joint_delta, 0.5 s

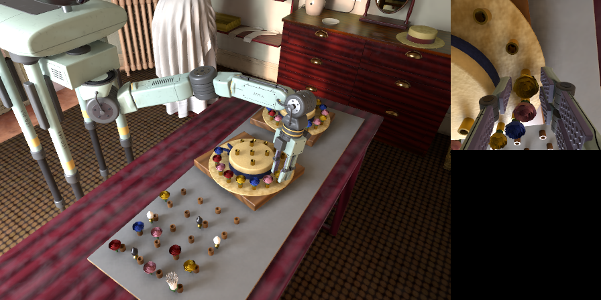R joints -44 101 89 52 -108 -100 102, 846 162 899, -6 -16 -99, 93 -38 0, 36. Torso joints 601. Base. Camera 1152 -604 1639, -44 64 -63, 82 57 1

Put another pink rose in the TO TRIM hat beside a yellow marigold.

R503514513493483500504503 B500500500
